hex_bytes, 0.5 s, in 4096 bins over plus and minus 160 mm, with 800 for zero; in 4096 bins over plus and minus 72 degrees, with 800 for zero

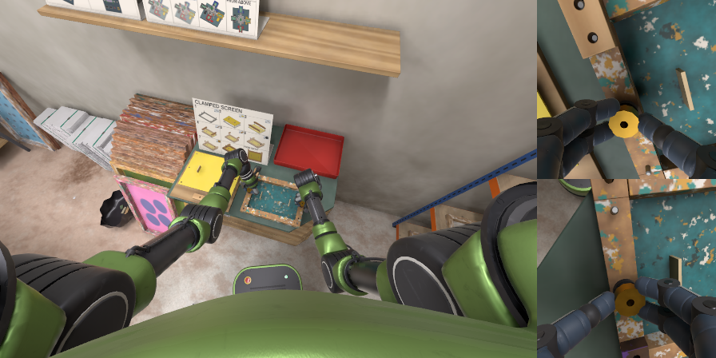R 168 933 359, -19 98 6, -93 -20 30, 15, tips 0 -16 144, 12 16 146, -12 15 146. L -95 931 434, -6 100 4, 75 8 -65, 15, tips 0 17 144, 12 -14 146, -12 -16 146. Base. Head -5 62. Camera 986, 0 88 47, 100 0 0

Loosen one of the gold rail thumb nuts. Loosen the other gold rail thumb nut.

7E481880D8059321DBFFF8008008008008008008008008008107F47FD8067871B6FFF800800800800800800800800800800800800800800
